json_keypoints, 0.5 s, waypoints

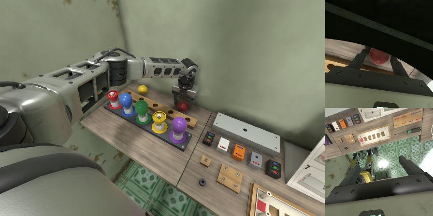R 265 -305 1211, 0 0 -100, 0 -100 0, 110. L 572 220 849, 6 1 -100, 13 -99 0, 69. Base. Head 33 46. Camera 108 44 1318, 58 38 -72, 55 -84 0
{"right": {"points": [264.8, -305.2, 1331.3, 264.9, -240.2, 1211.3, 264.9, -370.2, 1211.3]}, "left": {"points": [564.4, 218.9, 968.4, 577.9, 175.8, 848.5, 566.3, 264.5, 848.7]}, "base": [0.0, 0.0, 0.000], "head": [0.578, 0.798]}

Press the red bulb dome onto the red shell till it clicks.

{"right": {"points": [264.7, -305.2, 1331.3, 264.8, -240.2, 1211.3, 264.8, -370.2, 1211.3]}, "left": {"points": [564.3, 218.8, 959.3, 577.9, 175.4, 839.4, 566.3, 264.6, 839.6]}, "base": [-0.1, 0.0, 0.000], "head": [0.577, 0.798]}
